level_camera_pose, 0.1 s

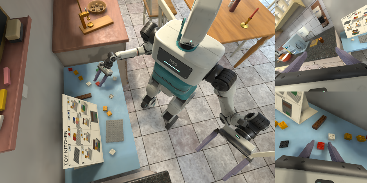R -303 1047 608, -52 71 -48, -68 0 73, 60. L 329 671 9, -72 37 -59, -43 43 80, 128. Base. Camera 1078, 3 89 45, 100 -3 0
R424762402448571452432500573060 L582668252428537441457543580128 B500500500

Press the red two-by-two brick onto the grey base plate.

R424763402448570452432500573060
